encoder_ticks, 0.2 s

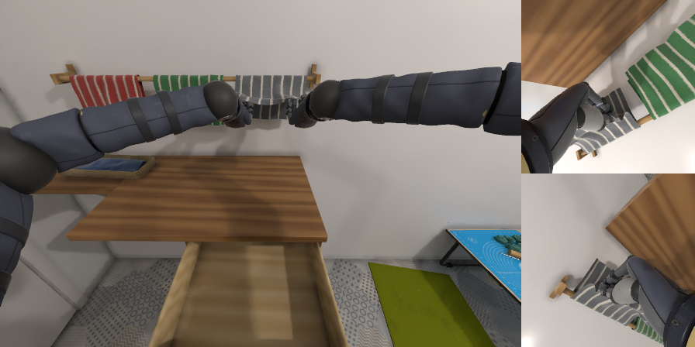R joints 129 26 -122 87 57 -44 -100, 745 -128 1084, 96 8 27, 27 2 -96, 0, tips 14 40 125, 23 50 126, 8 51 126, -12 47 122, -28 49 110. L joints 110 24 -93 84 46 -61 -111, 745 76 1084, 96 -9 28, -27 2 96, 0, tips 13 -41 125, 22 -47 125, 3 -48 126, -12 -47 122, -28 -49 109. Torso joints 485. Base. Head 0 33. Camera 139 0 1217, 84 0 -54, 0 -100 0
3515,2340,660,3042,2699,1547,915,0,14,40,125,23,50,126,8,51,126,-12,47,122,-28,49,110,3295,2318,990,3003,2571,1352,784,0,13,-41,125,22,-47,125,3,-48,126,-12,-47,122,-28,-49,109,485,0,0,2048,2049,2423

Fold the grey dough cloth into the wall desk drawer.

3565,2320,669,2986,2936,1509,734,0,19,78,105,18,30,115,5,39,119,-12,47,122,-28,49,110,3344,2294,1021,2940,2738,1288,670,0,20,-77,106,18,-29,115,5,-38,120,-12,-47,122,-28,-50,109,485,0,0,2048,2048,2423
